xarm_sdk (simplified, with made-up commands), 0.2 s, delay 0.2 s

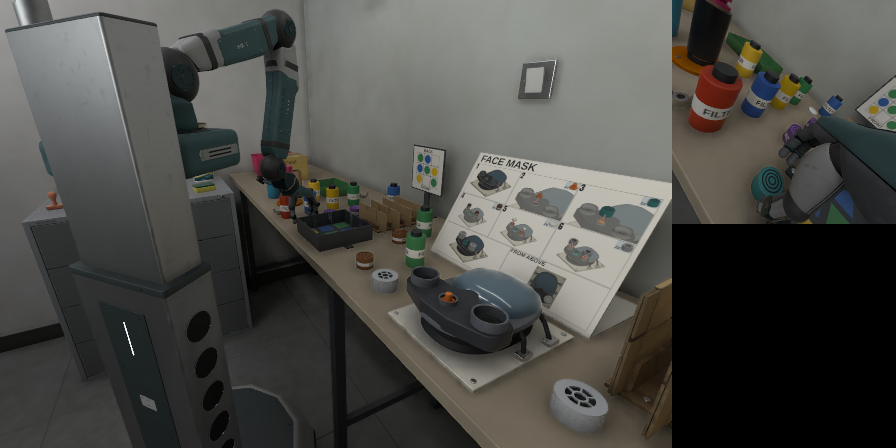R 448 -71 39, 12 8 -99, 93 -37 8, 55, tips 15 12 124, 21 82 125, 4 81 125. Base. Camera -492 -613 420, 85 38 -36, 40 -92 -3
arm.set_servo_cartesian([447.7, -71.4, 39.1, 175.2, -7.0, 68.8])
arm.set_gripper_position(484)
arm.move_thumb(15.0, 12.0, 124.1)
arm.move_index(20.6, 81.9, 125.4)
arm.move_middle(3.9, 81.4, 125.2)
base.move(0.0, 0.0, 0.0)

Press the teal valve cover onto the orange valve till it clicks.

arm.set_servo_cartesian([448.3, -70.7, 20.5, 175.1, -6.9, 68.7])
arm.move_thumb(15.0, 11.9, 124.1)
arm.move_index(20.6, 82.1, 125.4)
arm.move_middle(3.9, 81.2, 125.2)
base.move(0.1, 0.0, 0.0)
